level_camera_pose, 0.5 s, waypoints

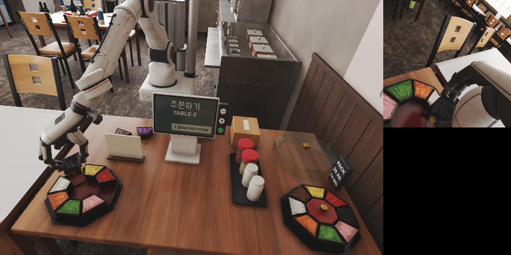R -389 580 552, 1 100 -1, -91 1 -42, 51, tips 22 30 177, 34 101 178, 9 102 178, -14 61 79, -31 60 72. Base. Camera 719, 3 60 80, 100 -5 0
R403645388501600499409501458051t500500500i500500500m500500500r500500500l500500500 B500500500

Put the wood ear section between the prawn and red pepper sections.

R430656379501600499400501509036t501519496i499490498m500490497l501500500
